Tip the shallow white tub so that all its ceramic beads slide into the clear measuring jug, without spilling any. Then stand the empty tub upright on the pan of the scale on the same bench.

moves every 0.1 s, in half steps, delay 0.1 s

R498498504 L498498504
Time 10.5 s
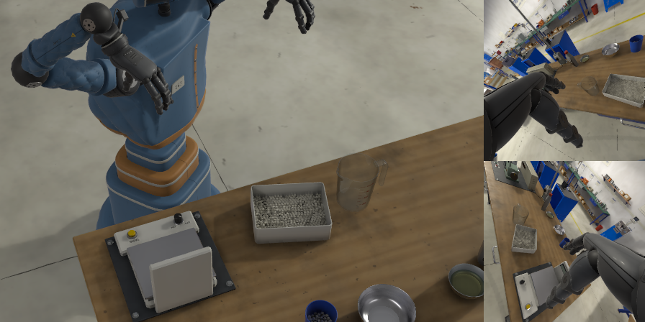C546 R448771571500600500588500453096t517487622i529606624m506607625r482607621e370773599 L536771651500600500412500547096t517513622i529394623m506393625r482393621e519757733

R498502504t500506502i499494501m500494500r501494500 L501498509
R499512502502500501500t500511502i499489501m500488500r501488500 L505498515
R498528499504500500500t500512501i499489501m500488500r501488500 L513498527
R499548497509502499500t500512500i499488500m500488500r501489500 L520498541
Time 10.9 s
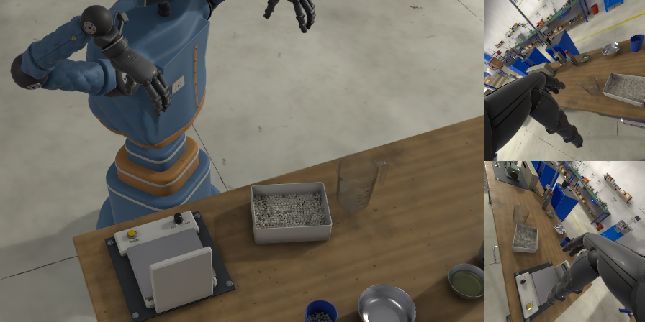C546 R448775571500600502588501453083t517497624i528596625m506597625r483596621e369776597 L538771653500600500412500547096t517513622i529394623m506393625r482393621e520757736

R502568496513502499500t500510500i499488500m500488500r501488500 L528498557
R504584495515502500500t500511500i499489500m500488500r501488500 L535496571
R510594496517504501500t500513500i499489500m500488500r501488500 L538496575e525508565
R518598499517504501500t500511500i499488500m500488500r501488500e500572463 L536498574e521508563
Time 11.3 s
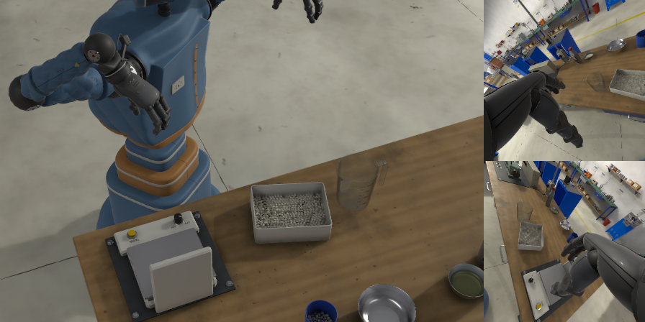C546 R449790570500599512587506451059t517508624i527583625m506584625r484584621e368786591 L544771665500600500412500547096t517513622i529394623m506393625r482393621e525758745

R527598503517502501500t500510500i499489500m500488500r501489500e504564469 L532498568e519510553
R534594506519502501500t500509500i499495500m500495500r500495500e507548477 L528498557
R544590510520504500500t500502500i500496500m500496500r500496500 L524498547
R551586513517504501500t500503500 L519496538
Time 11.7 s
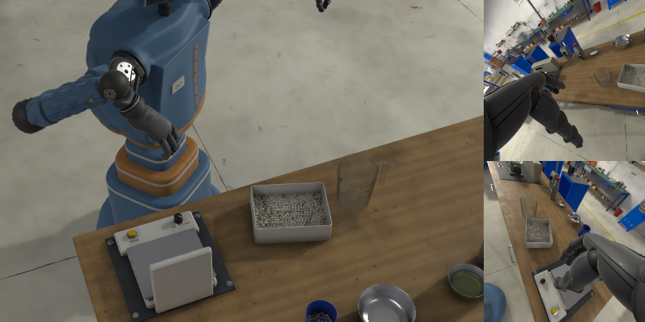C546 R456813570500596527586513451036t517520624i526572625m506573625r485573621e368800585 L551771679500600500412500547096t517513622i529394623m506393625r482393621e529760758

R559580518512508503500t500502499i500497499 L512498529
R567572522509514504500t500510498i500494499m500496499 L507498518
R564558523504516506500t500502500i500499500m500499500 L502498510
R555544519501518509500i500502500e595612444
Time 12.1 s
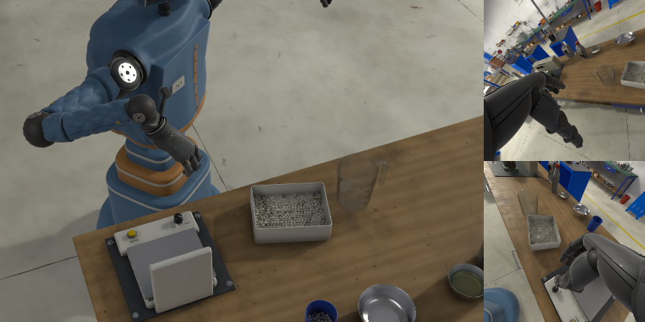C546 R470830575500594535582521446026t517526623i525568624m506569624r485571621e375807579 L554771684500600500412500547096t517513622i529394623m506393625r482393621e531762763

R549536518499520508500e599600461 L498498504
R557532524494522508500t500498500i500502500m500501500
R570538529493524512500
R579538533490526513500e618532487 L500498504
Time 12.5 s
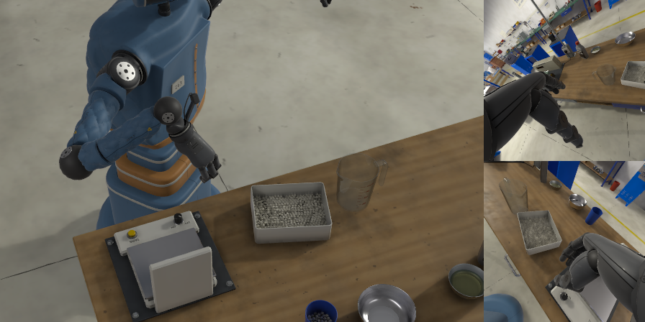C546 R485841579498594533568525431031t517523623i526571624m506570625r485571621e404831569 L554771684500600500412500547096t517513622i529394623m506393625r482393621e531762764

R580536536486526512500e606502495
R579532535485526511500e602488500
R577532534482526512500e602478506
R574534535480526511500e601474512
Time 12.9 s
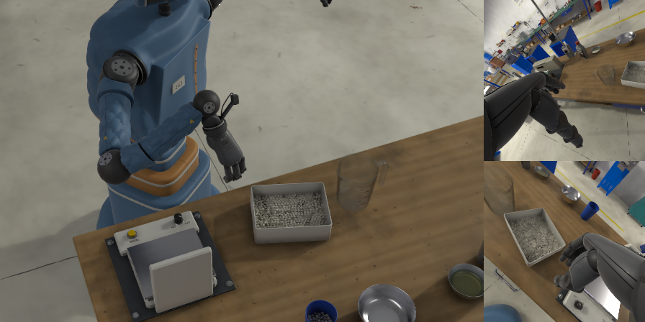C546 R501848586495597525552523418031t517523623i526571624m506570625r485571621e421830568 L554771684500600500412500547096t517513622i529394623m506393625r482393621e531762764

R572532535479524509500e600474520
R567532532476524510500e599474528
R560532532475524509500e596472536
R556534532475522507500e590470540
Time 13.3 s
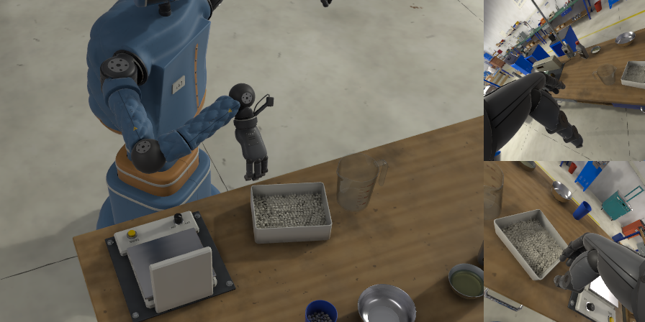C546 R517856592491599509534512407031t517523623i526571624m506570625r485571621e443824573 L554771684500600500412500547096t517513622i529394623m506393625r482393621e530762764

R551534528474522506500e586466547
R544534525474522504500e577468550
R536534524475518503500e570476551
R529534519478514501500e557488546
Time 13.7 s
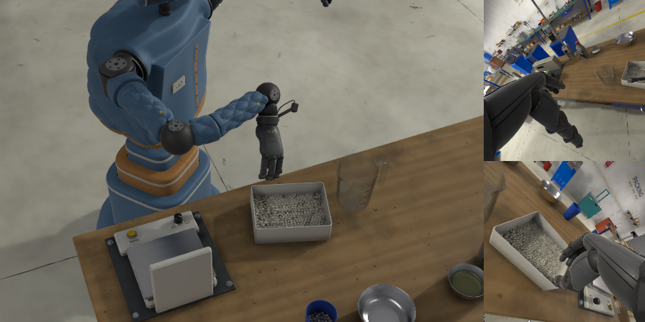C546 R528864597486599491517493402031t517523623i526571624m506570625r485571621e462817583 L554771684500600500412500547096t517513622i529394623m506393625r482393621e530762764

R522530514481508499500e546496541
R514522513487504499500e531502530
R507516509491502501500e521502522
R502510505e512500512
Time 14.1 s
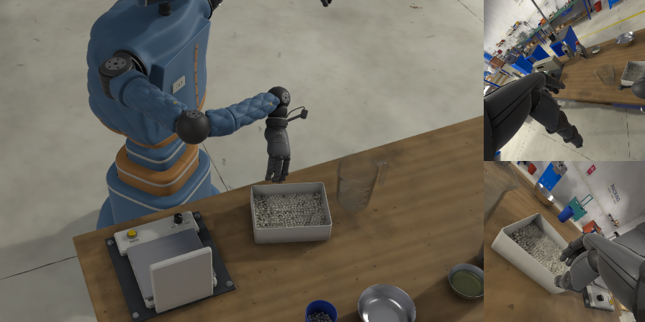C546 R533870600485597479511481403031t517523623i526571624m506570625r485571621e472815591 L554771684500600500412500547096t517513622i529394623m506393625r482393621e530762764

hold
hold
hold
hold
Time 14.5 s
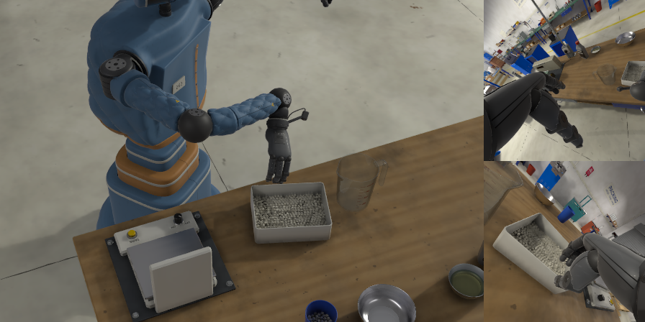C546 R533871600484596478511480403031t517523623i526571624m506570625r485571621e473815593 L554771684500600500412500547096t517513622i529394623m506393625r482393621e530762764

hold
hold
R496496500 L496496500
hold
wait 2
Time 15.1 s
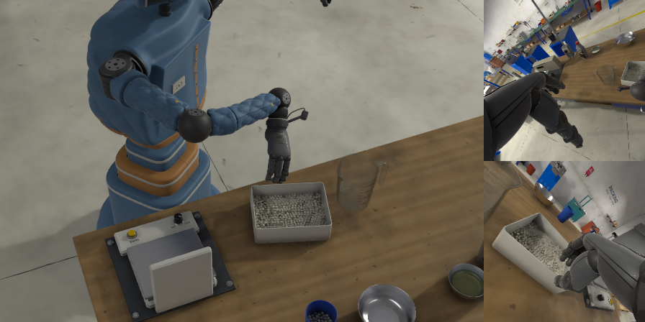C546 R533871600484596478511480403031t517523623i526571624m506570625r485571621e473815592 L554771684500600500412500547096t517513622i529394623m506393625r482393621e530762763

R498506504t500503500i500498500m500497500r500496500
R498518506t500505500i500496500m500495500r500494500e506500507
R498534506m500495500e509498510
R498544506t500504500i500496500m500495500r501494500e512502514
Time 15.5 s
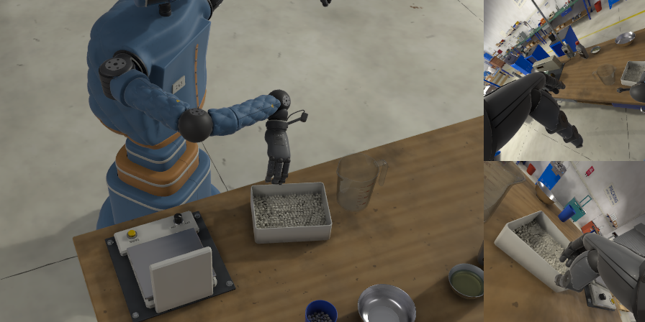C546 R533876601484596478511480403024t517527623i525567624m506566625r486566621e474815594 L554770684500600500412500547096t517513622i529394623m506393625r482393621e530762763

R497550501t500503500i500496500m500495500r501494500e513506514
R498548495t500503500i500496500m500495500r501494500e511504511
R498542495t500504500i500496500m500501500r500499500e511504511
R498532495t500504500i500496500m500502500e506508507
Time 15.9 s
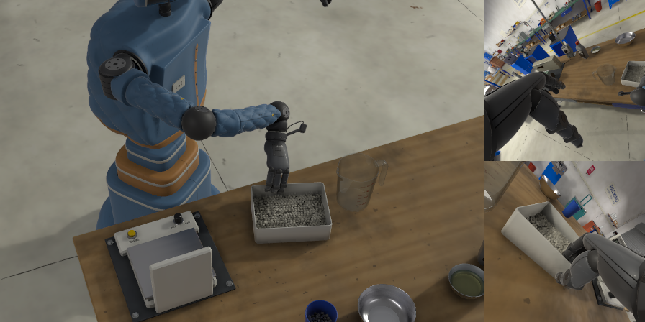C546 R533887600484596478511479403016t517530623i525563624m506562625r486561622e476815596 L554771684500600500412500547096t517513622i529394623m506393625r482393621e530762763

R499520497t500504500i500496500e506510507 L497496503
R498512499t500504500i500496500
Rt500504500i500496500
Rt500504500i500496500
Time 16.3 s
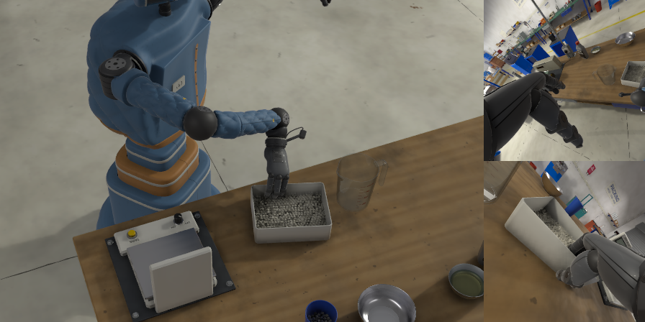C546 R533890600484596478511480403010t517534623i525559625m506564625r486562621e477816596 L554770684500600500412500547096t517513622i529394623m506393625r482393621e530762764

Rt500504500i500495500
Rt500504500i500501500
Rt500504500i500501500
Rt500504500
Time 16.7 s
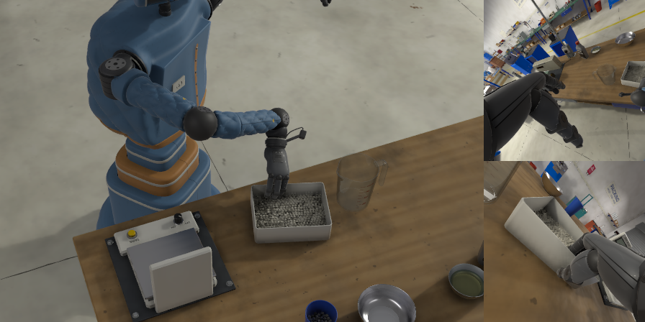C546 R533890600484596478511480403005t517539624i524558625m506564625r486562621e477816596 L554770684500600500412500547096t517513622i529394623m506393625r482393621e530762764

Rt500504500
Rt500506497i500494498m500497499r500498499
Rt502520491i499486495m500493498r500496499
Rt504531483i498478491m500489496r500495498
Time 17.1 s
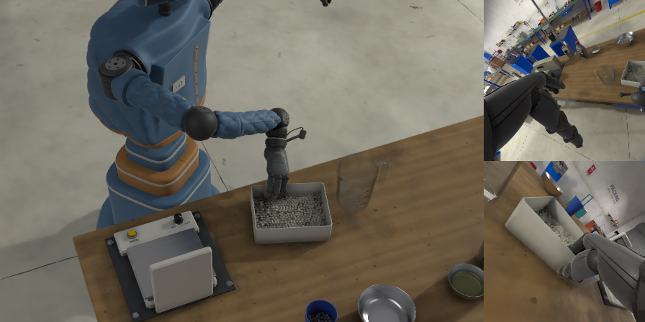C546 R533890600484596478511480403000t517543623i524558625m506561624r486560621e477817596 L554770684500600500412500547096t517513622i529394623m506393625r482393621e530762764

Rt505533482i498477490m500491496r500495498
hold
Rt506531482
Rt506531482m500493497
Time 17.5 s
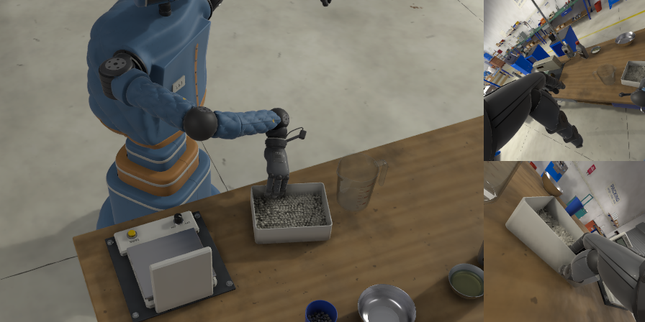C546 R533890600484596478511480403000t516545622i524557625m506559623r486559620e477817596 L554770684500600500412500547096t517513622i529394623m506393625r482393621e530762764

hold
hold
hold
hold
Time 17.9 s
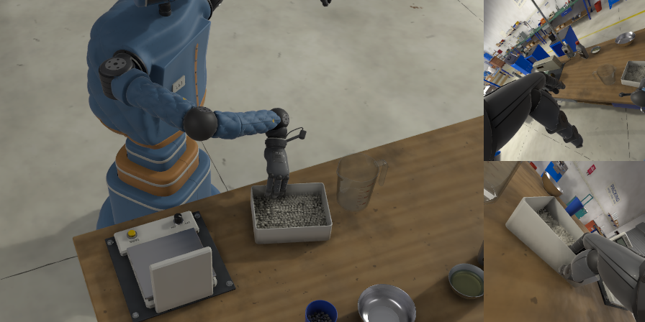C546 R533890600484596478511480403000t516545622i524557625m506559623r486559620e477817596 L554770684500600500412500547096t517513622i529394623m506393625r482393621e530762764

hold
hold
hold
hold
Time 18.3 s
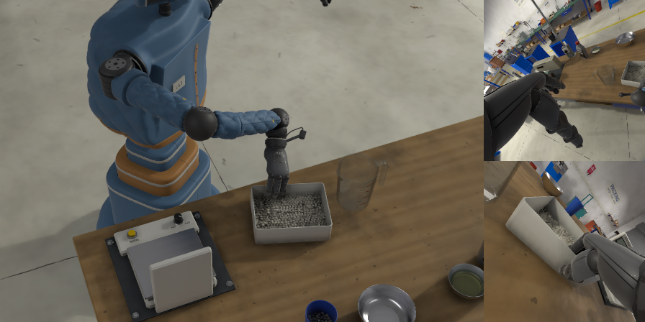C546 R533890600484596478511480403000t516545622i524557625m506559623r486559620e477817596 L554770684500600500412500547096t517513622i529394623m506393625r482393621e530762764

hold
hold
hold
hold
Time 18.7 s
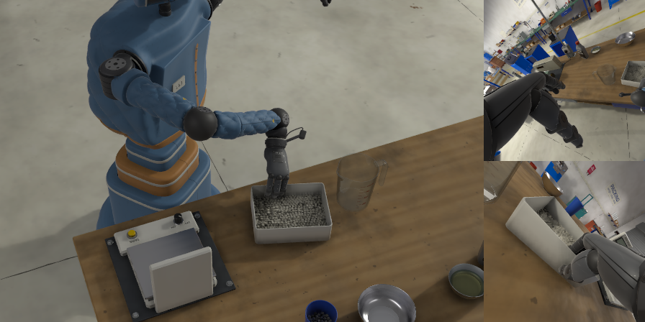C546 R533890600484596478511480403000t516545622i524557625m506559623r486559620e477817596 L554770684500600500412500547096t517513622i529394623m506393625r482393621e530762764

hold
hold
hold
hold
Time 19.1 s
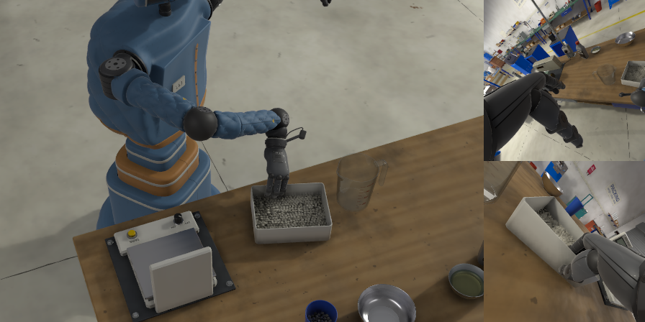C546 R533890600484596478511480403000t516545622i524557625m506559623r486559620e477817596 L554770684500600500412500547096t517513622i529394623m506393625r482393621e530762764

hold
hold
hold
hold
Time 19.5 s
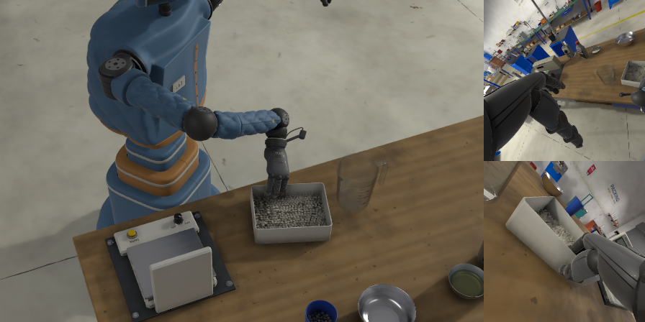C546 R533890600484596478511480403000t516545622i524557625m506559623r486559620e477817596 L554770684500600500412500547096t517513622i529394623m506393625r482393621e530762764

hold
hold
hold
hold
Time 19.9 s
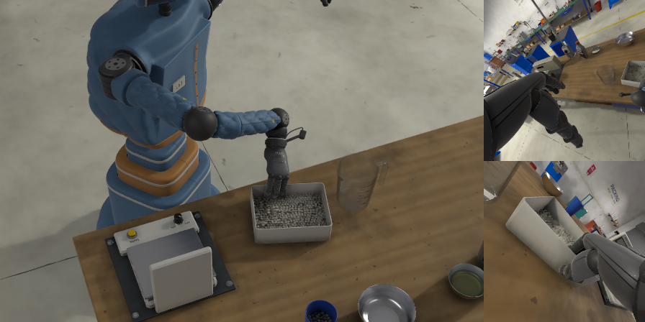C546 R533890600484596478511480403000t516545622i524557625m506559623r486559620e477817596 L554770684500600500412500547096t517513622i529394623m506393625r482393621e530762764

hold
hold
hold
hold
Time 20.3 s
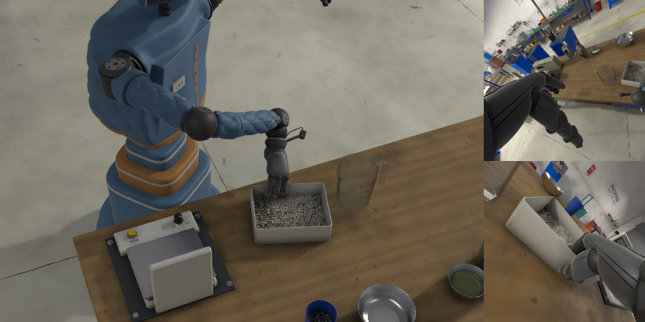C546 R533890600484596478511480403000t516545622i524557625m506559623r486559620e477817596 L554770684500600500412500547096t517513622i529394623m506393625r482393621e530762764

hold
hold
hold
hold
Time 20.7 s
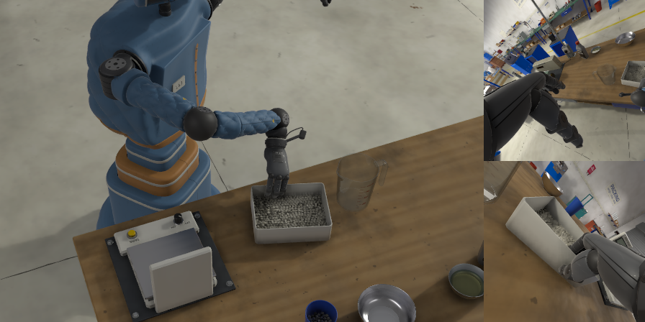C546 R533890600484596478511480403000t516545622i524557625m506559623r486559620e477817596 L554770684500600500412500547096t517513622i529394623m506393625r482393621e530762764

hold
hold
hold
hold
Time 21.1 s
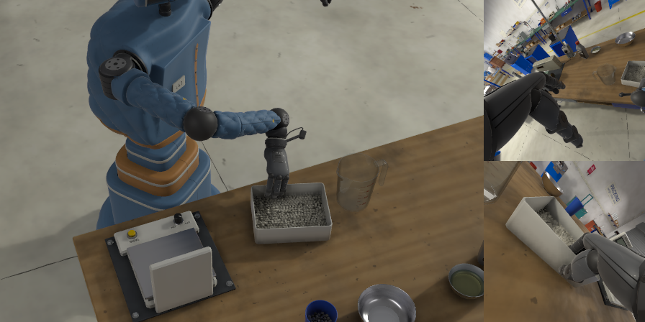C546 R533890600484596478511480403000t516545622i524557625m506559623r486559620e477817596 L554770684500600500412500547096t517513622i529394623m506393625r482393621e530762764

hold
hold
R499496497
R498496495t504521489i499484493m500495498r500498499
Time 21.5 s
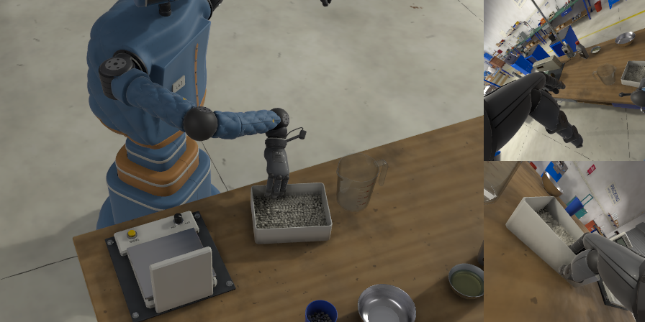C546 R533890599484596478511480403000t516545622i524557625m506559623r486559620e477817596 L554770684500600500412500547096t517513622i529394623m506393625r482393621e530762764

Rt502502498i500496497m500499500r500501500
Rt501489501i500504499m500503501r500503501
Rt500487502i501505500m500504502r500503501
Rt500487501i501506500m500504501
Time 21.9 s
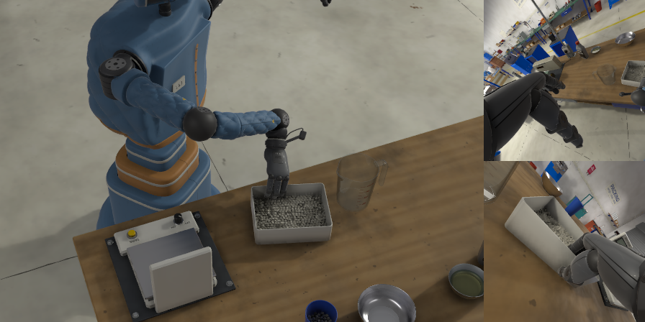C546 R533890599484596478511480403007t517537623i525560624m506561624r486562621e476816596 L554770684500600500412500547096t517513622i529394623m506393625r482393621e530762764

Rt500493501i500505501m500503501r500501500
Rt500502500i500502500m500499500r500498500
Rt500506500i500497500m500495500r501494500
Rt500506500i500496500
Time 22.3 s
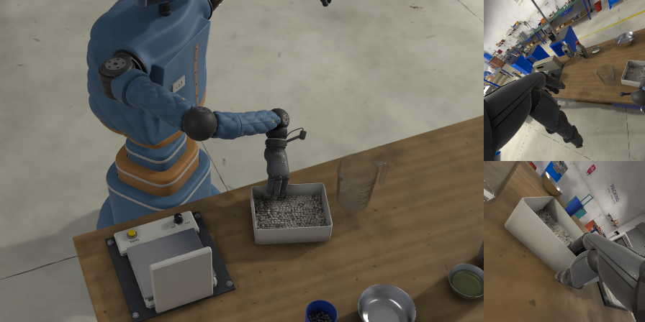C546 R533890599484596478511480403015t517532624i525563624m506562625r486561621e476816596 L554770684500600500412500547096t517513622i529394623m506393625r482393621e530762764

Rt500506500i500496500m500495500r501494500
Rt500505500i500496500m500495500r500499499
Rt500505500i500496500m500494500
Rt500505499i500496500m500499499
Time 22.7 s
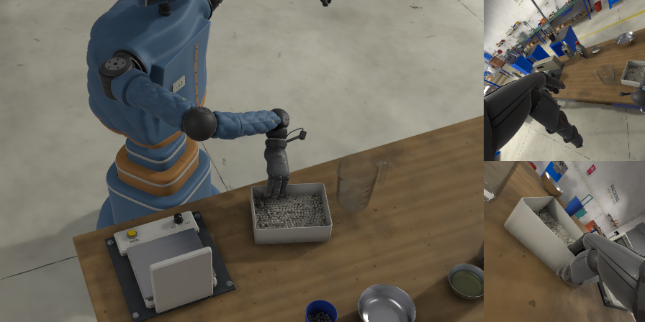C546 R533890599484596478511479403003t517538624i525558624m506557625r487557621e476816596 L554770684500600500412500547096t517513622i529394623m506393625r482393621e530762764

Rt500500499i500495500m500500499
Rt500502499i500497500m500497499
Rt502516494i499492496m500493497r500498499
Rt504529487i499485493m500489496r500497499
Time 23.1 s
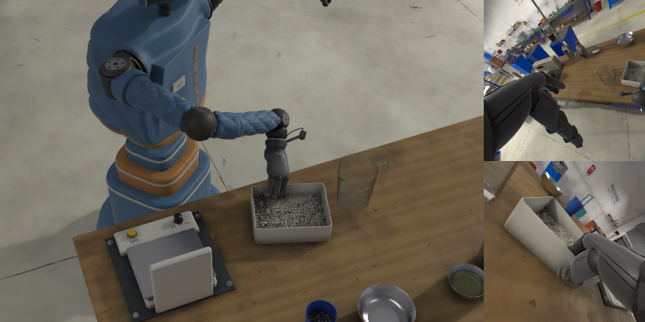C546 R533890599484596478511480403000t517539623i524556625m506556625r486558621e476816596 L554770684500600500412500547096t517513622i529394623m506393625r482393621e530762764

Rt505536481i498481490m500487494r500496499
hold
hold
Rr500496498
